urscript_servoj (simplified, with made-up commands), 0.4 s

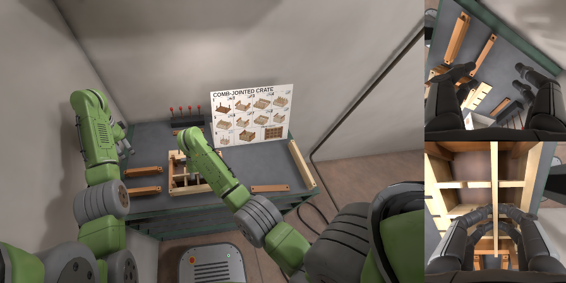R joints -32 -14 71 43 135 126 -15, 446 26 90, 0 -1 -100, -100 -4 0, 2, tips 19 -8 147, 18 10 147, -18 9 146, -18 -9 146. L joints 15 3 71 37 122 145 -40, 544 323 193, 0 0 -100, 84 54 0, 68, tips 18 42 146, 18 -42 146, -18 -42 146, -18 42 146. Torso joints 839. Base. Head -6 54. Camera 106 -6 797, 58 -6 -81, -11 -99 0
right: servoj([-0.5517, -0.2383, 1.2427, 0.7484, 2.3646, 2.1911, -0.2616])
right: rq_move(251)
right: set_thumb([0.019, -0.008, 0.147])
right: set_index([0.018, 0.010, 0.147])
right: set_middle([-0.018, 0.009, 0.146])
right: set_ring([-0.018, -0.009, 0.146])
left: servoj([0.2642, 0.0545, 1.2476, 0.6425, 2.1347, 2.5306, -0.6999])
left: rq_move(117)
left: set_thumb([0.018, 0.042, 0.146])
left: set_index([0.018, -0.042, 0.146])
left: set_middle([-0.018, -0.042, 0.146])
left: set_ring([-0.018, 0.042, 0.146])
set_torso([0.839])
set_base([0.000, 0.000, 0.0000])
set_head([-0.1058, 0.9428])

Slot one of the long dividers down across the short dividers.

right: servoj([-0.5516, -0.2317, 1.2047, 0.7567, 2.3883, 2.1527, -0.2374])
right: rq_move(255)
right: set_thumb([0.019, 0.008, 0.138])
right: set_index([0.018, -0.015, 0.134])
right: set_middle([-0.018, -0.012, 0.135])
right: set_ring([-0.018, 0.012, 0.135])
left: set_thumb([0.018, 0.042, 0.147])
set_base([0.000, 0.000, 0.0006])
set_head([-0.1045, 0.9426])
